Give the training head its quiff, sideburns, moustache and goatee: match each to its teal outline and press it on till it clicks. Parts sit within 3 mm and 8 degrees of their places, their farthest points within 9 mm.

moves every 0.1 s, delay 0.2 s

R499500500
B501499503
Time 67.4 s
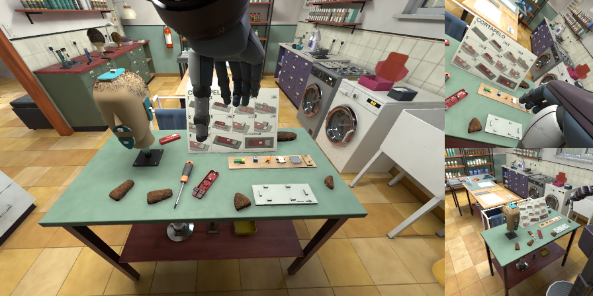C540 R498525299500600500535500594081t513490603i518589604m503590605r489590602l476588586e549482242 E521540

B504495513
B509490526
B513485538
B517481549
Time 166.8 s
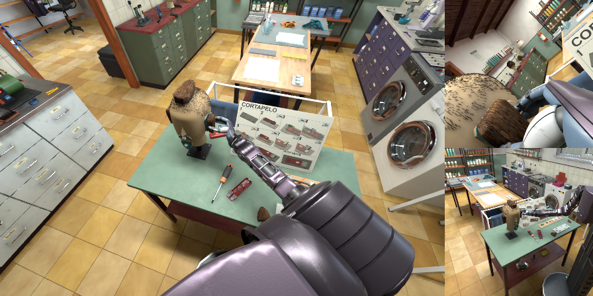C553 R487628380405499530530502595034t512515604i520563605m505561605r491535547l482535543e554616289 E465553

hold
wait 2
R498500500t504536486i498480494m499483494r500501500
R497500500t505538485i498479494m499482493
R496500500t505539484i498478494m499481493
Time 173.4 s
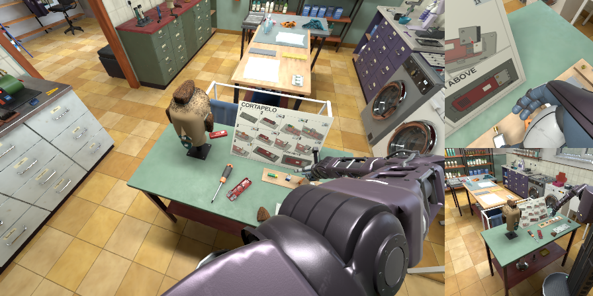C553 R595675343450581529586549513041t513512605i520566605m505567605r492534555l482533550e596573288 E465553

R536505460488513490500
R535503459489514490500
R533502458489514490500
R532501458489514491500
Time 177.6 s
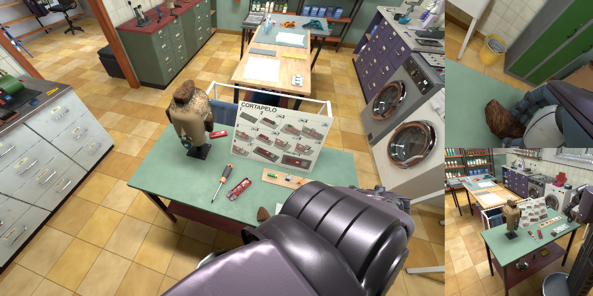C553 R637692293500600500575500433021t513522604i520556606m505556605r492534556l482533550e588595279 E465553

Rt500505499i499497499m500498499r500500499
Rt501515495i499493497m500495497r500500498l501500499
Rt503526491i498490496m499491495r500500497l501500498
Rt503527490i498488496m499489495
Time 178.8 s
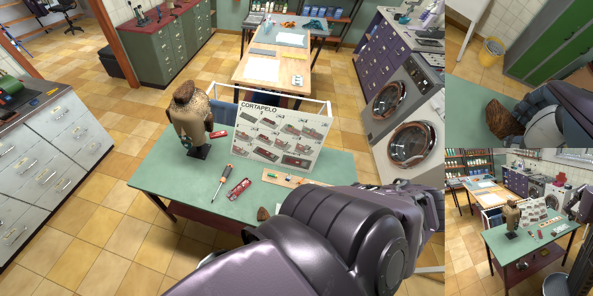C553 R637683293500600500575500433016t513524604i520554605m505553605r492533550l482533545e596583279 E465553

Rr500501498l500501499
hold
hold
R495497506499496501500
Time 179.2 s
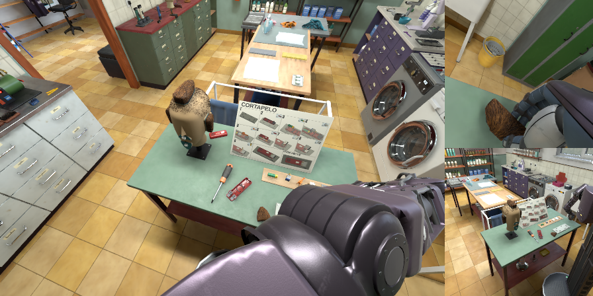C553 R637682293500600500575500433016t513524604i520554605m505553605r492534548l482535544e596581279 E465553

R491494514499492502500
R488492527500488504500t502525490r500501499l500500499
R487491539502485505500
R488490548505485507500
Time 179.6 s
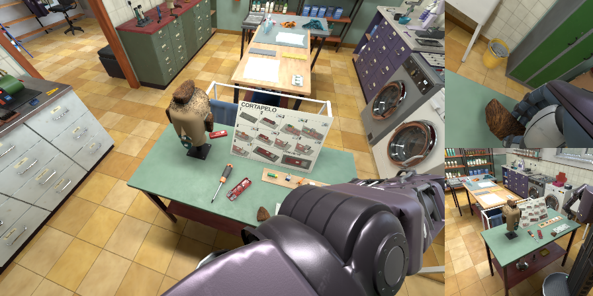C553 R634680299497600499581502441016t513524604i520554605m505553605r492535548l482535543e597579282 E465553

R490488553507487508500
R492487554510489509500
R492486553513491510500
R492486546515494511500
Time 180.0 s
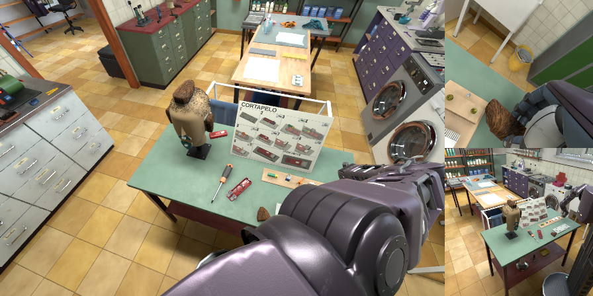C553 R630676320486599507589516458016t512524604i520554605m505553605r492535547l482535543e595577287 E465553

R492486540516496512500
R492487533516498512500
R491489528517499512500
R489491524517499512500
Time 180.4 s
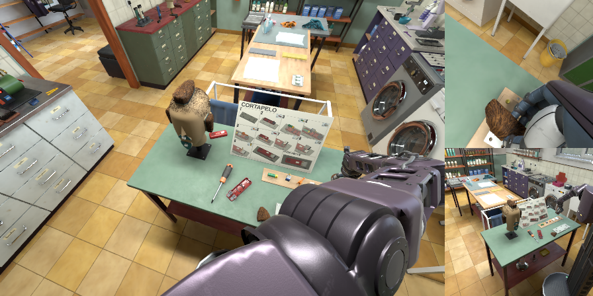C553 R626670338469591526587538470016t512524604i520554605m505553605r492535547l482535543e595576288 E465553

R488492521517500512500
R487493517517501512500
R485494515517501511500
R483496513517502511500
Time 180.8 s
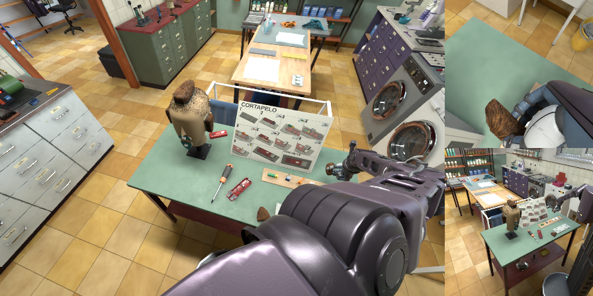C553 R622667348454576546579559481016t512524604i520554605m505553605r492535547l482535543e596580283 E465553

R481497512517503511500
R479498511517503511500
R478498511517504510500
R475499510517505510500
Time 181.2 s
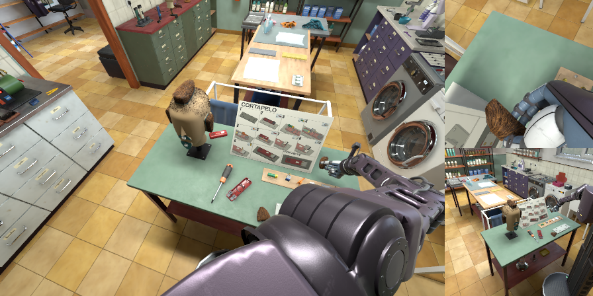C553 R615665353446555563568573495016t512524604i520554605m505553605r492535547l482535543e594587277 E465553

R473500510517506510500
R470500509517506509500
R468501509517507509500
R465501509516508510500
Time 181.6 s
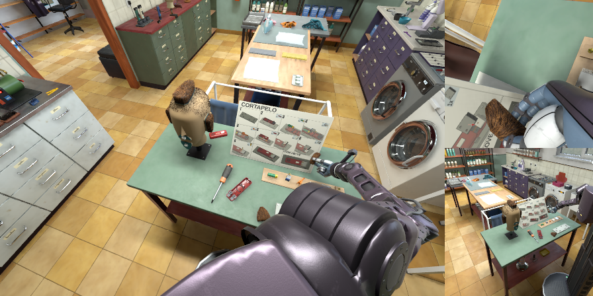C553 R604664358445531578557582508016t512524604i520554605m505553605r492535547l482535543e589596270 E465553

R463501509515509510500
R459500509515510509500
R456500509515511509500
R452499510513512510500
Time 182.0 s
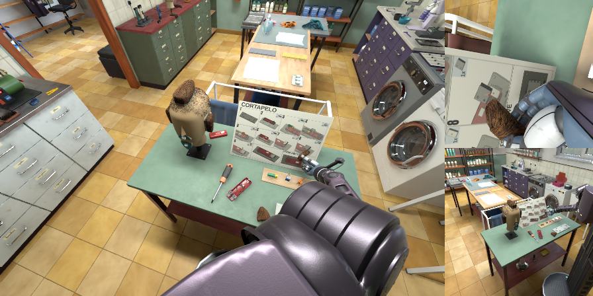C553 R590664362453505588548586520016t512524604i520554605m505553605r492535547l482535543e579608263 E465553

R449498510512512510500
R445496511511513510500
R443494511510514510500
R442491511509513510500e457518500
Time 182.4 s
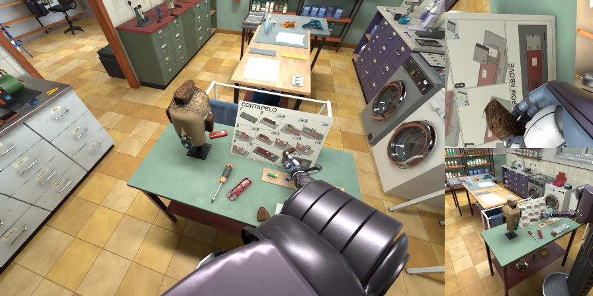C553 R571663366470484594539588528016t512524604i520554605m505553605r492535547l482535543e564619260 E465553

R441490510507513511500e453517502
R440488510505512511500e455513505
R440486510504511510500e465507509
R443484509503510510500m500489496r499501500e475504513
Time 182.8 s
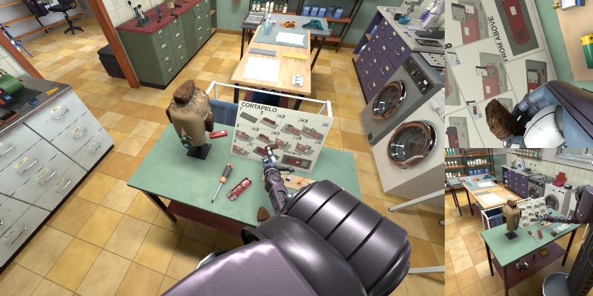C553 R548659370491471595531590530016t512524604i520554605m505553605r492535547l482535543e546625260 E465553

R444482508502510510500e481502517
R450482507501508509500e485500518
R459484505501506508500e488499518
R469487504500504506500e493499515
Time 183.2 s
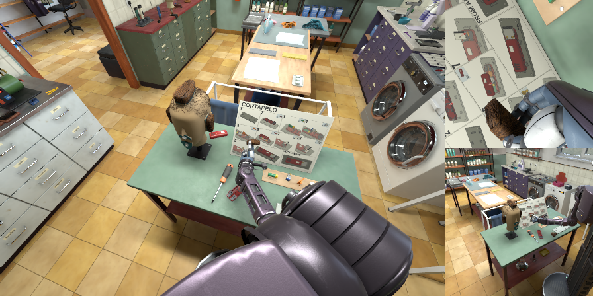C553 R527652374509469595523593529016t512525604i520554605m505553605r491536547l482535543e537626266 E465553

R479491502500503504500e497499513
R490495501e500499508
hold
R499500499
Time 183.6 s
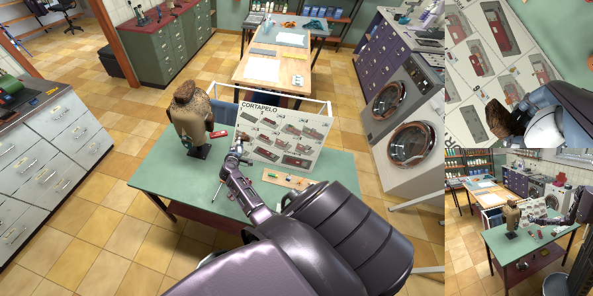C553 R518648375515469594518594528016t512525604i520554605m505553605r491536547l482535543e535626271 E465553

hold
R499500499
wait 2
R500501499
hold
R500500499
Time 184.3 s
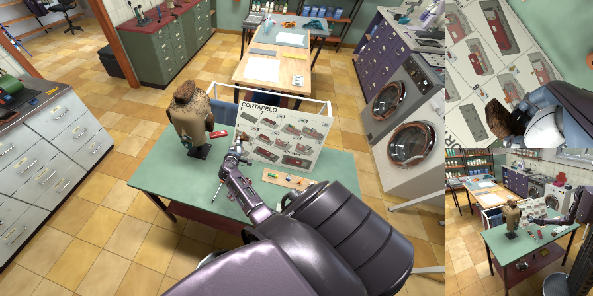C553 R518648375515469594518594528016t512525604i520554605m505553605r491536547l482535543e535626271 E465553

hold
hold
B500503500
B501513499
B503527499
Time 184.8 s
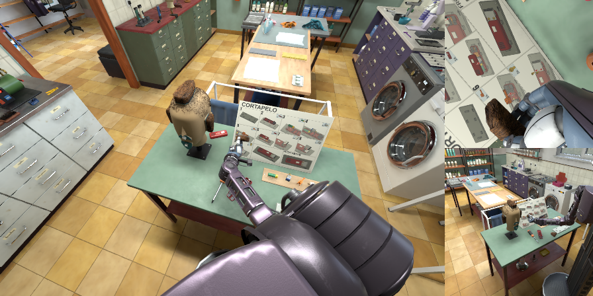C553 R518648375515469594518594528016t512525604i520554605m505553605r491536547l482535543e535626271 E465553

B505541498
Rt504525490m499488494 B506552497
B506559497
B507562497
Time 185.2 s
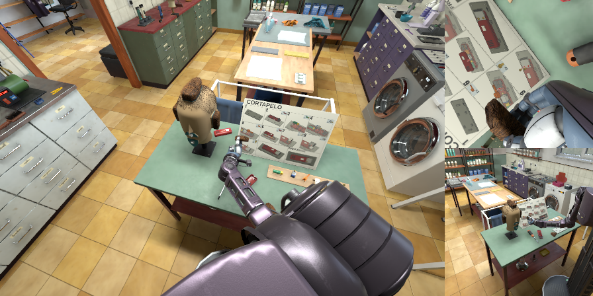C553 R517648374515469594518594528016t512525604i520554605m505553605r491536547l482535543e534626270 E465553

B507558497
B506554497
B505545497
B503532498
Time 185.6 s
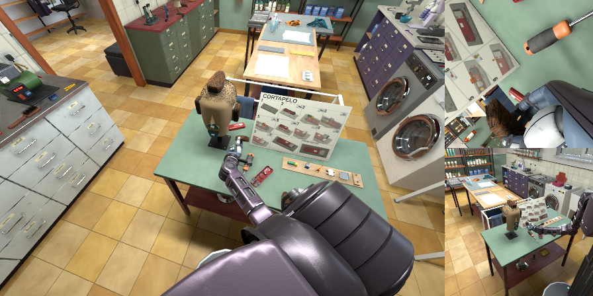C553 R518648375515469594518594528016t513524604i520554605m505553605r491536547l482535543e536626271 E465553

B502518499
hold
hold
hold
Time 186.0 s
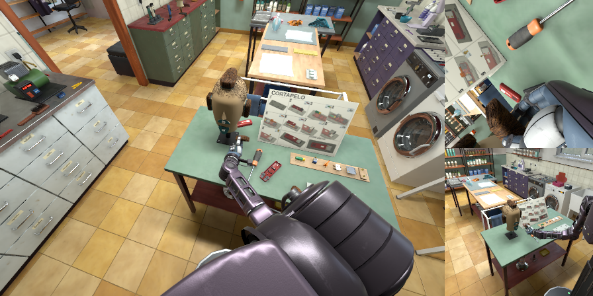C553 R519648375515469594518594528016t513524604i520554605m505552605r491536547l482535543e537626272 E465553

hold
hold
hold
hold
